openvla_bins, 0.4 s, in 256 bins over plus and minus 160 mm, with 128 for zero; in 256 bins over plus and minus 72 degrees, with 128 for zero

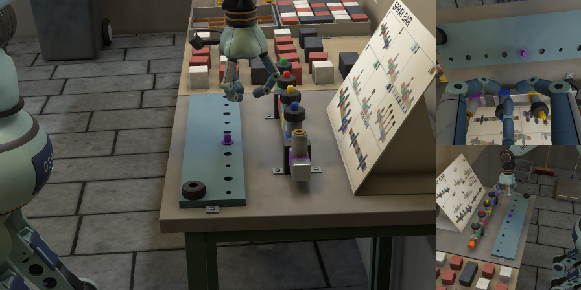R 54 -95 1438, 6 91 41, 57 -37 73, 29, tips 0 -23 132, 19 11 133, -20 11 132. Base. Camera 647, -4 -91 -41

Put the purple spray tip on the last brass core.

103 154 176 127 121 125 52 128 128 128 128 128 128 128 128 128 128 128 128
